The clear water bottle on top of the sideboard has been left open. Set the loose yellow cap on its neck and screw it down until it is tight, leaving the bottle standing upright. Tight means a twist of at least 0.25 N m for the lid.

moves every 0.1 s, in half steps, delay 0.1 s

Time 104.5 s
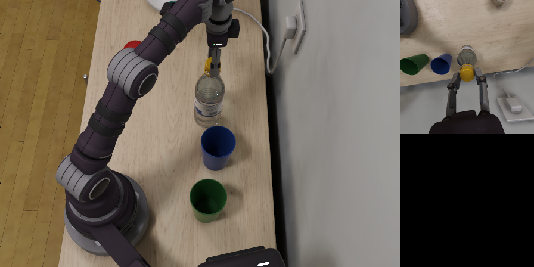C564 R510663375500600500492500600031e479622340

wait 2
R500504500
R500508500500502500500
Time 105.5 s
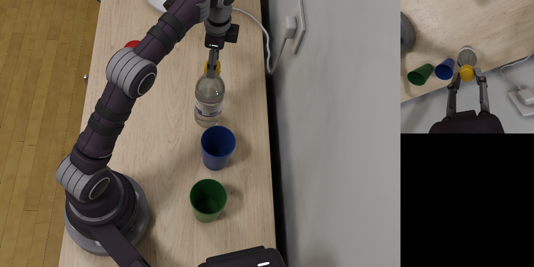C564 R510663375500600501533499594031e478622341

R500508500500646500500
R500508500500646500500
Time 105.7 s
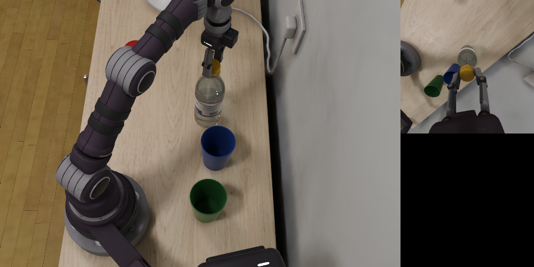C564 R510663375500600501568500574031e478624343

R500508500500646500500
R500508500500646502500
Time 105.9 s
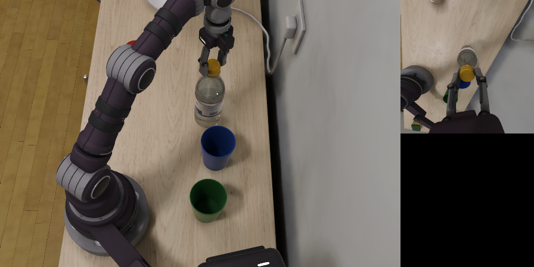C564 R510664375500600501595500531031e478625344

R498508500500646502500
R498508502500648502500
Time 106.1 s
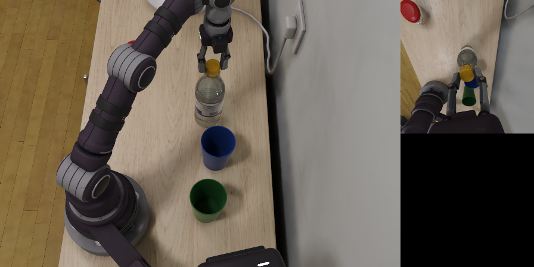C564 R510664375500600501600500500031e478627346

R498508502500648500500e501516513
R500508502500648502500e500510508
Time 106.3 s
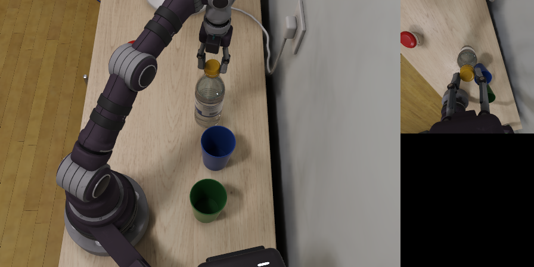C564 R510664375500600501587500450031e478628347

R500508502500646502500e502504502
R500508502500646502500e502502500
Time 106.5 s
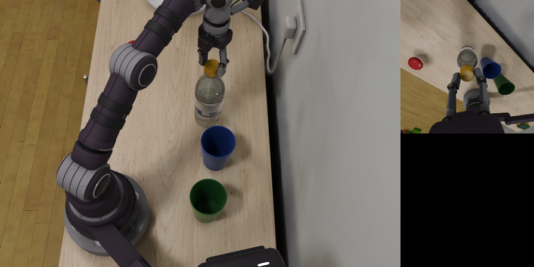C564 R510664375500600500559500419031e478628347

R500508502500646502500e500502500
R500510502500646502500e502502502
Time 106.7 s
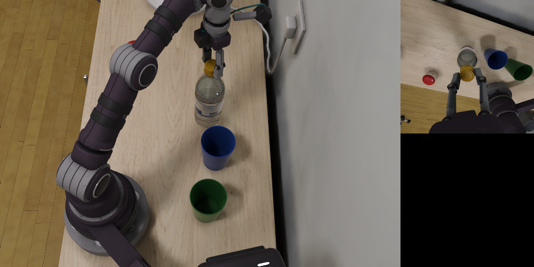C564 R510664375500600500522500402031e478628347

R500510502500646502500e502504502
R500510502500646502500e502504502
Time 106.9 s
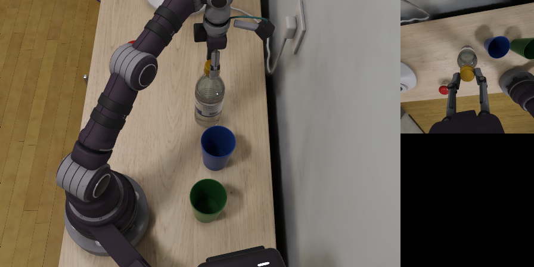C564 R510664375500600500491500400031e478628347

R500510502500648502500e501504504
R500510502500642502500e501506504
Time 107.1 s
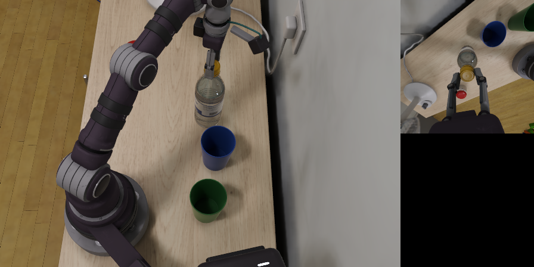C564 R510664375500600500452500412031e478628347

R500510502500614502500e502504502
R498510502500580502500e501504504
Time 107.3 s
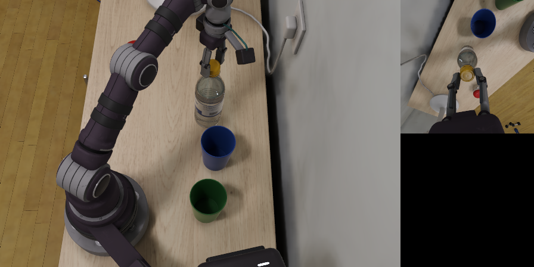C564 R510664375500600500421501438031e478629347

R498510502500544502500
R498510502500522502500
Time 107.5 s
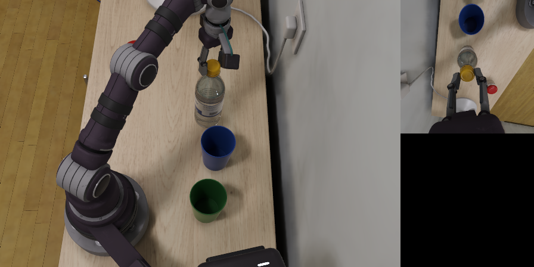C564 R510664375500600500410501456031e478629347

hold
hold
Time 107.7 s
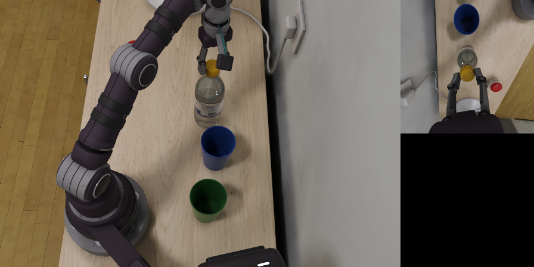C564 R510664375500600500408500461031e478629347

hold
R500506502500500500510
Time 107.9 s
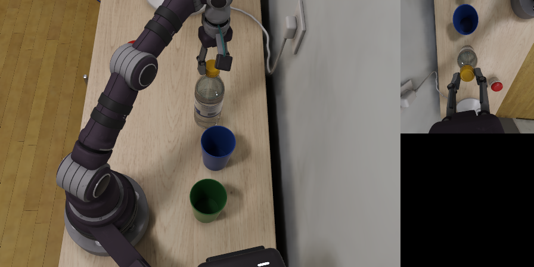C564 R510664375500600500408500462031e478629347

R500504500500500500509
R500502500
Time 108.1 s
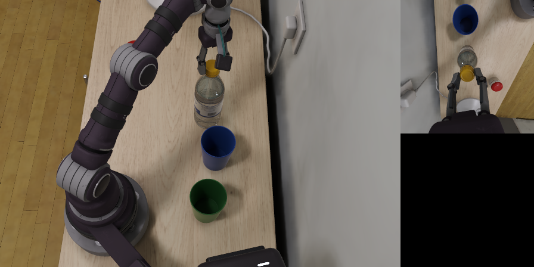C564 R510664375500600500408500462032e478629347

R500500500e501494494
R500496500
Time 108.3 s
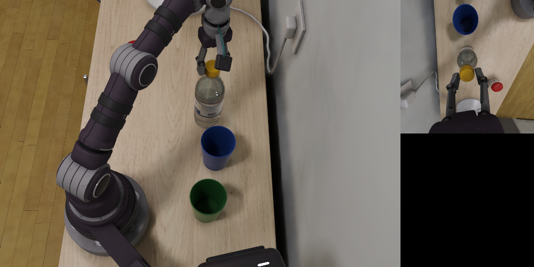C564 R510664375500600500408500462040e478629347

R500494500
R500484500
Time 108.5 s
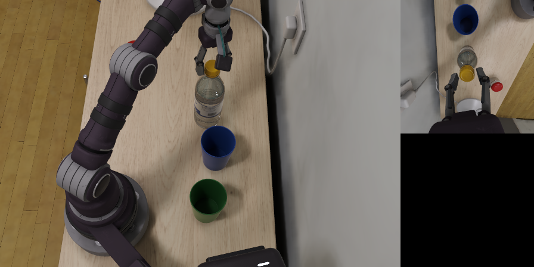C564 R510664375500600500408500462040e478628347

R502474498
R500472498
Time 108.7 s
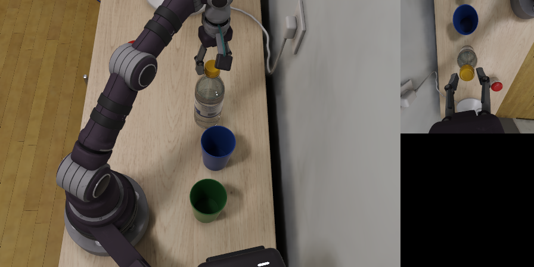C564 R510662375500600500408500462040e478628347

R500480498500500500478e503494495
R500490500e502492492
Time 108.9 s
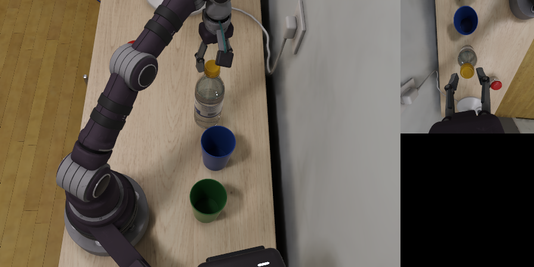C564 R510660375500600500408500462040e478628346

Re499492494
R500502500
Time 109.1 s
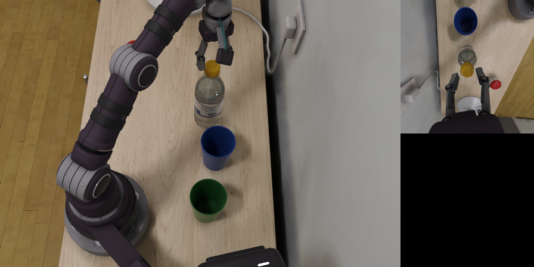C564 R510660375500600500408500462027e478627346

R500504500
R500504500
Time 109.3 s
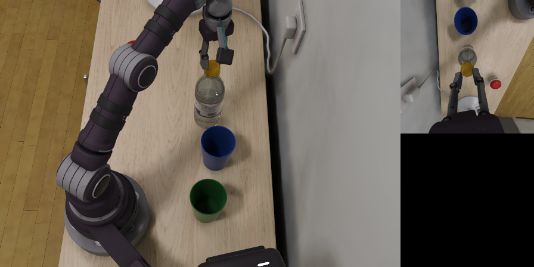C564 R510660375500600500408500462018e478627346

R500504500
R500506500
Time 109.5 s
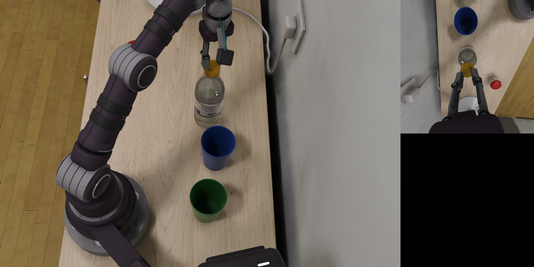C564 R510660375500600500408500462018e478627346

R500506500
R500510500
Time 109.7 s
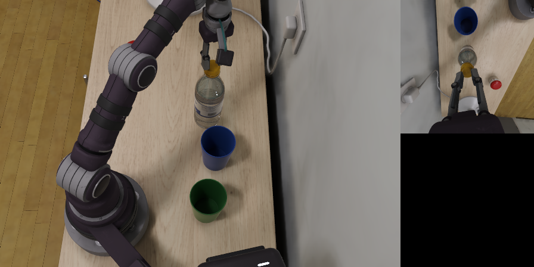C564 R510661375500600500408500462018e478627346

R500512500500504500500
R500514500500528500500
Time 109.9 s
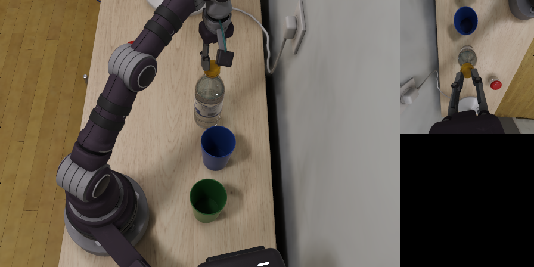C564 R510661375500600500407500462018e478626345

R502516502500556502500
R502518502500586502500
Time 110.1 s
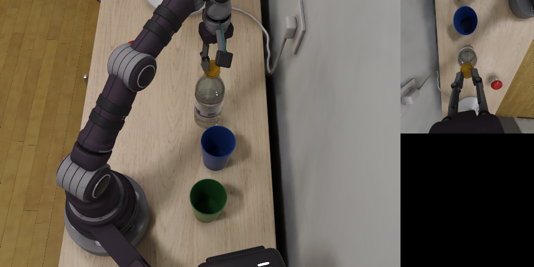C564 R510661375500600500404501473019e478627346

R502520502500604502500e504512509
R502522502500614500500e503508505
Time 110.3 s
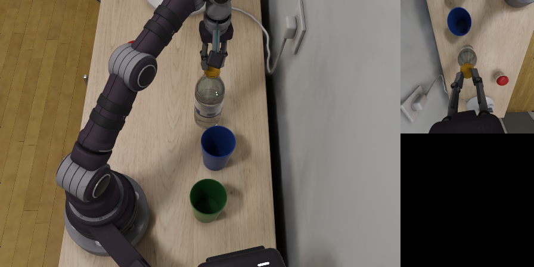C564 R510661375500600500400500493019e478628346

R501522504500614502500e503508505
R500500500500466500500e502502500
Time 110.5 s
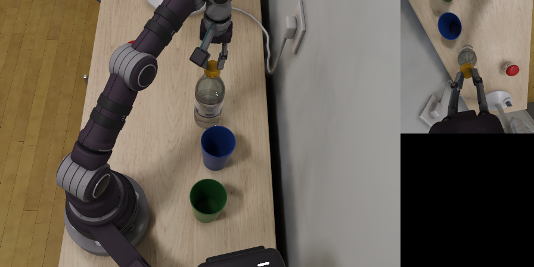C564 R510661375501600501403500524019e478628346

R500500500500430500497e502502500
R500500500500424500500
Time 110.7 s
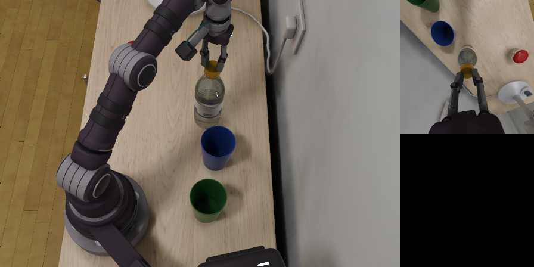C564 R510661375500600501401500514018e478628347

hold
hold
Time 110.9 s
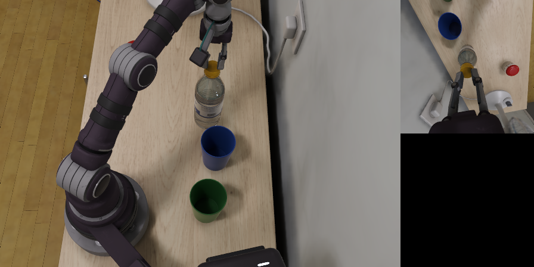C564 R510661375500600501400500503017e478628347

R498486500
R495468495498500502540e500490492
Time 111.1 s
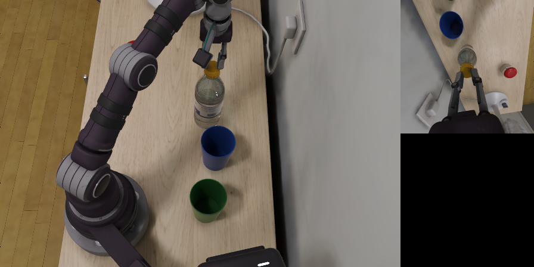C564 R510661375500600501400500502017e478628347

R489446485498500502540e494476482
R482434478498500500540e489468475
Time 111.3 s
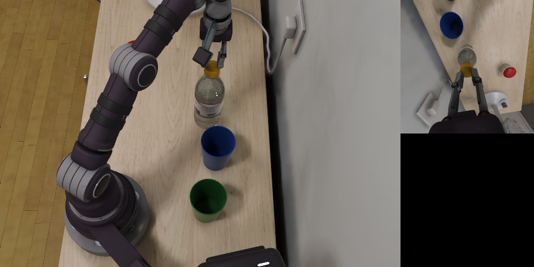C564 R510658374500600500400500502017e478626345

R482438478500500500540e491472477
R484450482500500500540e494480482
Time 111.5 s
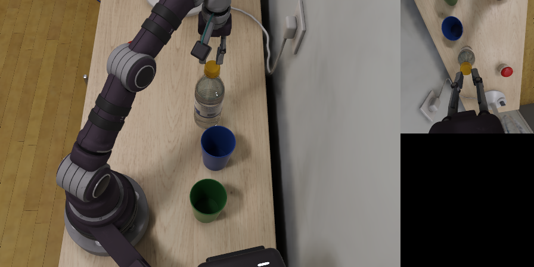C564 R508653372500600500400500502025e477624343

R490470488500500500540
R495486493500500500540
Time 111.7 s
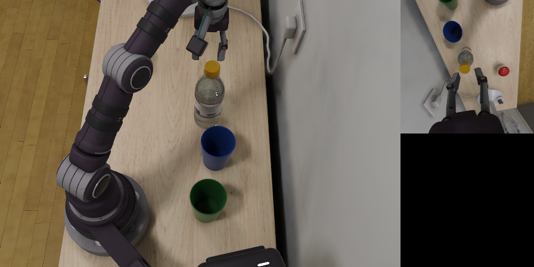C564 R507648371500600500400500502042e477622342

R498496498500500500540
R500500500500500500537
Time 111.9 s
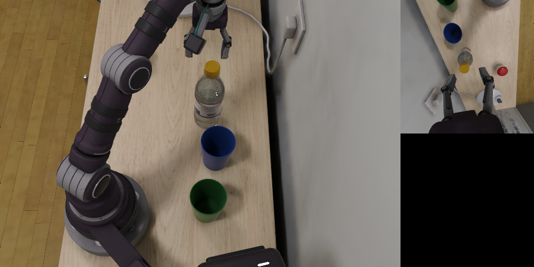C564 R507647370500600500400500502060e477622342

hold
hold
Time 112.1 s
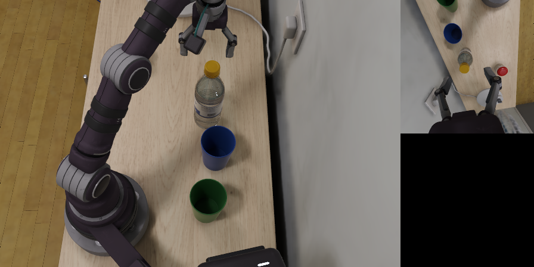C564 R507647370500600500400500502077e477622342

hold
hold
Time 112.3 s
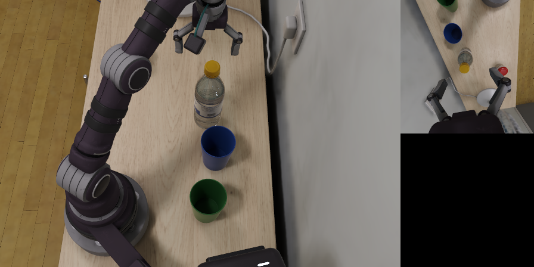C564 R507647370500600500400500502092e477622342

hold
hold
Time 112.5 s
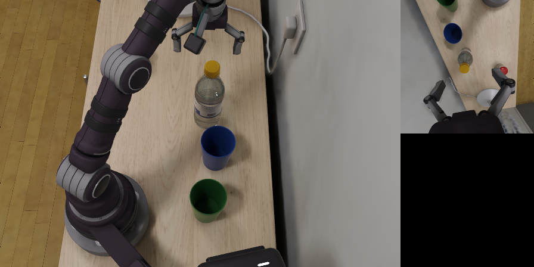C564 R507648370500600500400500502092e477622342

hold
hold
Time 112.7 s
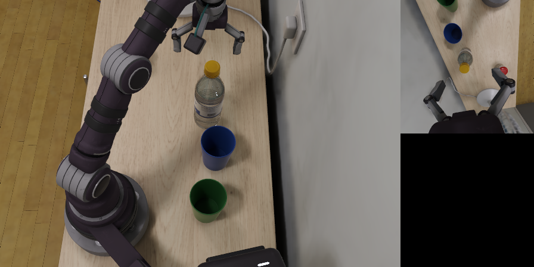C564 R507648370500600500400500502092e477622342

hold
hold
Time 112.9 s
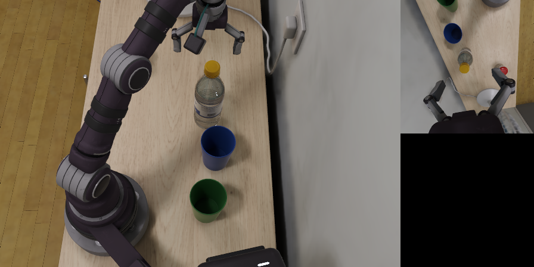C564 R507648370500600500400500502092e477622342

hold
hold
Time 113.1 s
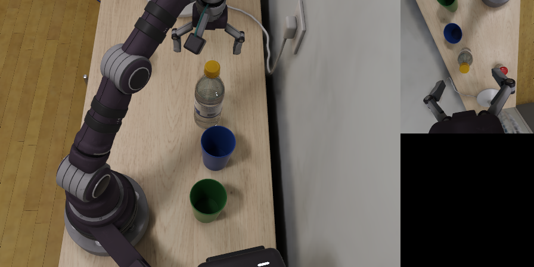C564 R507648370500600500400500502092e477622342

done
